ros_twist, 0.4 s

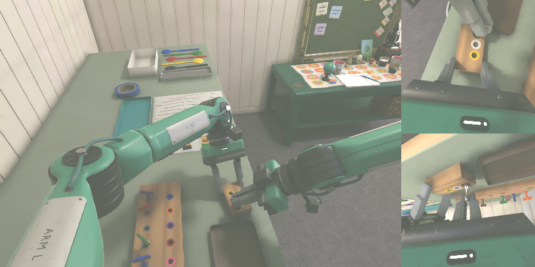R 490 -64 55, 33 69 -64, -90 43 -1, 7. L 557 -74 23, -62 0 -79, 0 100 0, 49. Camera 156 105 565, 75 -19 -63, -29 -96 -5

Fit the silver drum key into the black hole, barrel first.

right_twist: {linear: {x: 0.000, y: 0.000, z: 0.000}, angular: {x: 0.01, y: 0.01, z: 0.00}}
right_gripper: {position: 0.020}
left_twist: {linear: {x: 0.000, y: 0.000, z: 0.000}, angular: {x: 0.00, y: 0.00, z: 0.00}}
left_gripper: {position: 0.038}
